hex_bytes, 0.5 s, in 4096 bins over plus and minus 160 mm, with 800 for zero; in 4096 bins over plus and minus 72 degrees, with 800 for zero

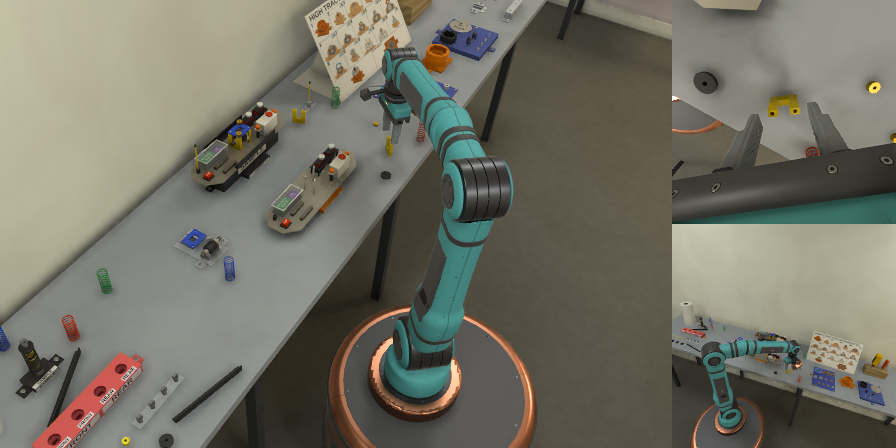R 223 1196 1482, 0 100 0, -33 0 94, 51. Camera 2125, 4 73 68, 100 -6 0

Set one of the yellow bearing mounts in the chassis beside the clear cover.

7E97F885C8027FF877884
